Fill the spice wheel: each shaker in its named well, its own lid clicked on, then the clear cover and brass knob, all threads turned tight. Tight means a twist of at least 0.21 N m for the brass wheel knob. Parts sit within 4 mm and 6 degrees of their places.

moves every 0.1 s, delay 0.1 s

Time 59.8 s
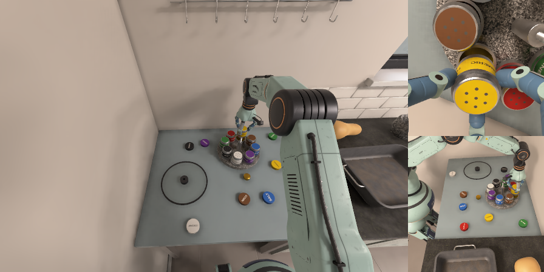C548 R555651394501600500400501496042t500470646i525516645m476515645e556556314

R500514500
R500507500
hold
hold
R500500500t500524490i474482485m525482486
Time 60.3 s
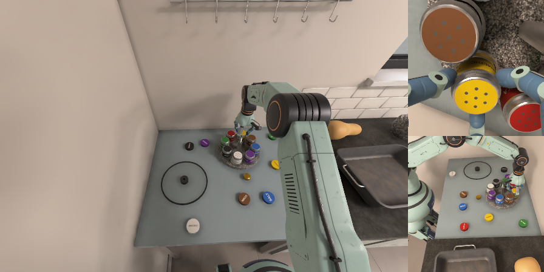C548 R555657394501600500400501496042t500470646i525516645m476515645e556557315

Rt500508498i491493497m509493497
R500500500500499500500t500499500i501500500m499500500
R500499500t500497500i503501500m498502500
R500492500t500496500i504502500m496503500
R499483500t500485500i514507500m485508500
R497473499
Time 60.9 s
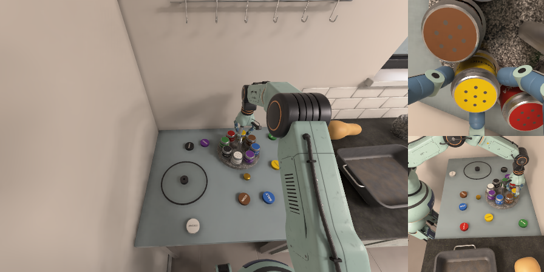C548 R555654394501600500400501495052t500465646i529518646m472518646e556556314

R493468499t500491500m490505500
R482475498i503502500
R470486497
R459497497
R452505496
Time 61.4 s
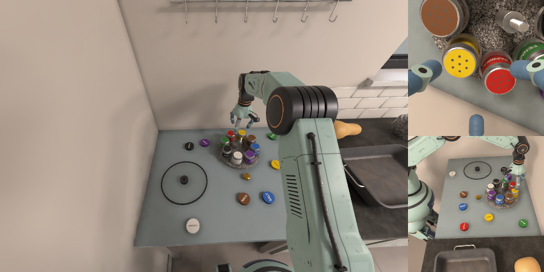C548 R545642393501600500400501495077t500453646i540524646m460524646e550551311

R449509495500500501500
R450509495
R451510495
R451512496
R457518496
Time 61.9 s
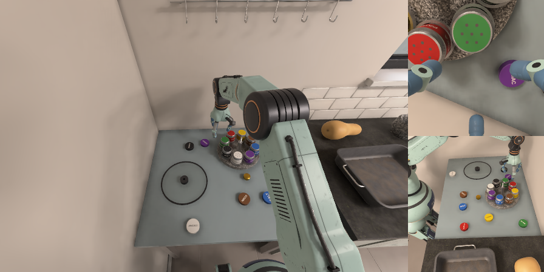C548 R517647390500600500400500495077t500453646i540524646m460524646e537555311

R464523497
R477524498
R491520499
R498511500
R500503500
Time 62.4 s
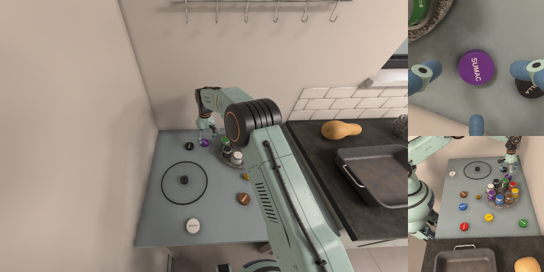C548 R504658389500600500400500495077t500453646i540524646m460524646e531562313

hold
hold
R500515500t500506500i495497500m505497500
R500529500t500512500i490494500m510494500
R500528501t500512500i490494500m510494500
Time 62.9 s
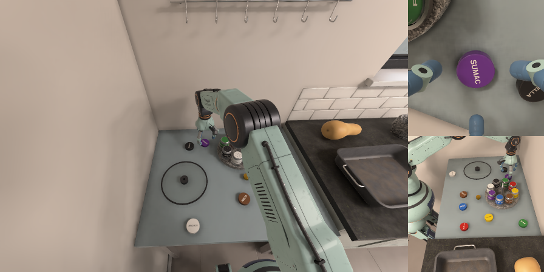C548 R504663389500600500400500495071t500456646i538522646m462522646e530565314

R500518501t500512500i490494500m510494500
R500510500t500507500
Rt500508498i491494498m510494498
Rt500519492i477486489m523486489
Rt500529485i465479478m535479478
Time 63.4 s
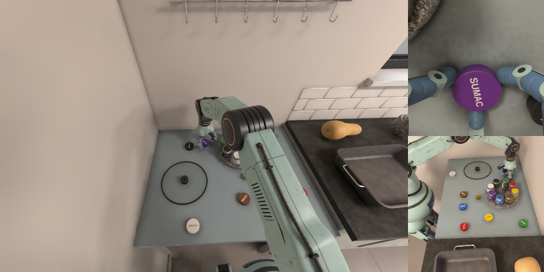C548 R504670389500600500400500495046t500470646i527516646m473516646e530568315

R500500500t500530485i464479477m536479477
R500492500m535479477
R501483499
R503470497500499500500
R506462493
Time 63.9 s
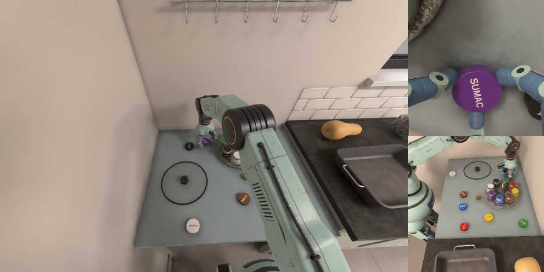C548 R504665388500600500400500495044t500471645i526516645m474516645e531563313

R513463484500498500500
R520469474499497500500
R526478467499497500500
R531486464499497500500
R534491465499497500500
